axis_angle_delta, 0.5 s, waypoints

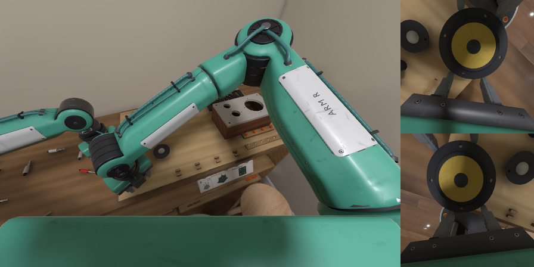R 292 207 88, 9 10 -99, 77 -64 0, 56. L 377 308 89, -9 -10 -99, -77 64 0, 56. Base. Head 0 50. Camera 131 4 539, 63 0 -77, 0 -100 0

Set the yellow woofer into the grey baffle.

right position: 5.2 -6.2 3.8; rotation: 0.15 -0.08 0.99 8.6; gripper: 5.6
left position: 2.8 -6.3 3.6; rotation: -0.15 0.11 0.98 8.3; gripper: 5.6
base: 0.0 0.0 0.0
